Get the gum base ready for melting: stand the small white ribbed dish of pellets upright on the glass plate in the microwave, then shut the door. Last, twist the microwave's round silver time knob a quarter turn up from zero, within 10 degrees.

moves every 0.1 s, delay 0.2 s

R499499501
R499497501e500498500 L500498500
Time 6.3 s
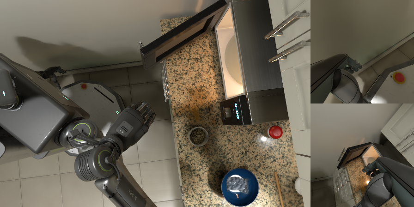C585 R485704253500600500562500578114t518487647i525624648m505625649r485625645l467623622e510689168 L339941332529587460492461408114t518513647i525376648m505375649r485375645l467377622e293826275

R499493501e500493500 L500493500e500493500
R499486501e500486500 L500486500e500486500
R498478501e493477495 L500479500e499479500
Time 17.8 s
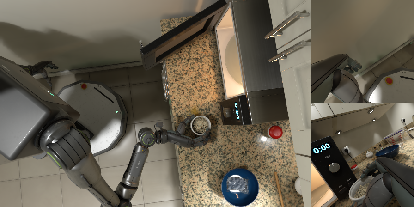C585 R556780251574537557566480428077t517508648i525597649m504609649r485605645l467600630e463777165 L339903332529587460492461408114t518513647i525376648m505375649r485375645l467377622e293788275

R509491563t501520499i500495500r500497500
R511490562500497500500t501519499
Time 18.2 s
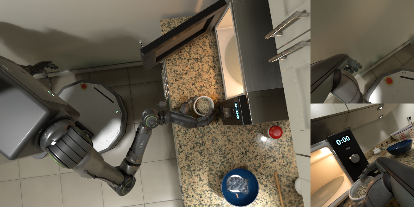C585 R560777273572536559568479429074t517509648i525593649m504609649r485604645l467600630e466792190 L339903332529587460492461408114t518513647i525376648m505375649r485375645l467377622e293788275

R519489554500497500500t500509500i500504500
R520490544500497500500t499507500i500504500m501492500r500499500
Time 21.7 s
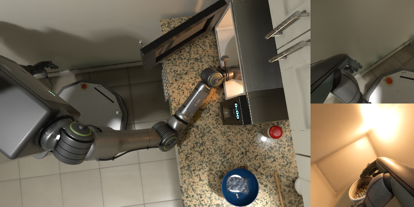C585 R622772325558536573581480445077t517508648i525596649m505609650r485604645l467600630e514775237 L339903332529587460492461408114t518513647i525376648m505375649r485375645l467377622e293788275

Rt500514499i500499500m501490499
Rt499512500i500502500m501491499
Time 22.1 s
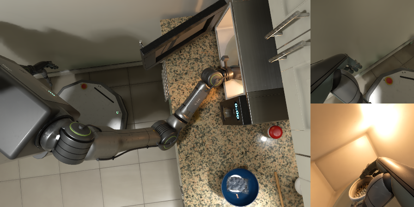C585 R622774325558536573581480445074t518509648i525593649m505609649r485604645l467600630e514776237 L339904332529587460492461408114t518513647i525376648m505375649r485375645l467377622e293788275

Rt499505500i500501500m500496500r500499500
Rt500501500i500498500m499500500r500501500
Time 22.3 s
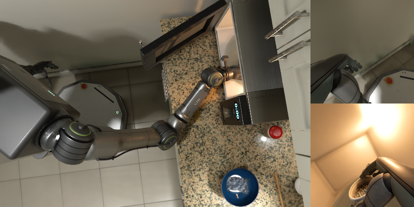C585 R622774325558536573581480445076t518509648i525595649m505609649r485604645l467600630e514776238 L339904332529587460492461408114t518513647i525376648m505375649r485375645l467377622e293788275

R499497500t500501500i500498500m500501500l500501500
Rt500500499i500499500m500501500r500501500
R495497494t500499500i500501500m500501500r500501500l500502500
R488496484i500502500m500501500r500502500l500502500
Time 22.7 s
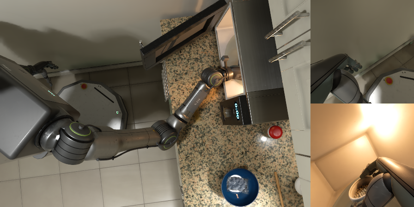C585 R622774325558536573581480445077t518507648i525594649m505610649r485605645l467600630e514776238 L339904332529587460492461408114t518513647i525376648m505375649r485375645l467377622e293788275

R478495475t500496500i500505500m500505500r500505500l500505500
R468493472t500493500i500512500m500509500r500508500l501506499
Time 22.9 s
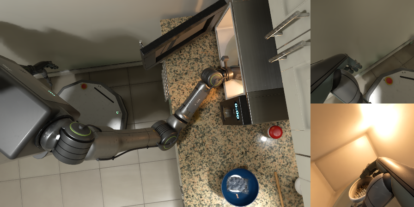C585 R622774324558536573581480445079t518507648i525595649m505611649r485605645l467602630e514776237 L339904333529587460492461408114t518513647i525376648m505375649r485375645l467377622e293788275

R458491480500499499500t500491500i500517500m500511500r500510500l501509498
R448491493t500490500i500518500m500509500r500510500l501509497
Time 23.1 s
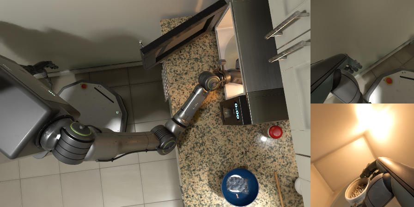C585 R618773319558536573581480445083t518505648i525598649m505614649r485608645l467605630e513777232 L339903333529587460492461408114t518513647i525376648m505375649r485375645l467377622e293788275

R442491506i500511500r500506500l500508497
R439490513m500501500r500502500l499506497
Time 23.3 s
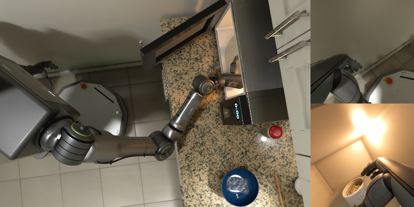C585 R611772316558536573581479445099t518499648i525610649m505621649r485615645l467611628e510779226 L339903332529587460492461408114t518513647i525376648m505375649r485375645l467377622e293788275

R439490516m500499500
R439490516m500498500
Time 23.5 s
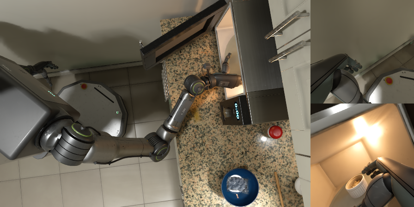C585 R600771317558536573581479445109t518494648i525617649m505624649r485619645l467615626e505783224 L339903332529587460492461408114t518513647i525376648m505375649r485375645l467377622e293788275

R444491515m500497500
R453492513m500497500
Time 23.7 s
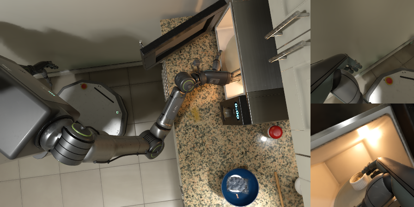C585 R590769320558536573581479445109t518494648i525617649m505624649r485619645l467615626e499787227 L339904333529587460492461408114t518513647i525376648m505375649r485375645l467377622e293788275

R467494509m500497500
Rm500497500
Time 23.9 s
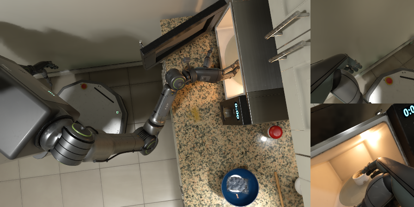C585 R581768323558536573581479445108t518493648i525617649m505622649r485619645l467615627e492792231 L339904333529587460492461408114t518513647i525376648m505375649r485375645l467377622e293788275

R493498501m500497500
hold
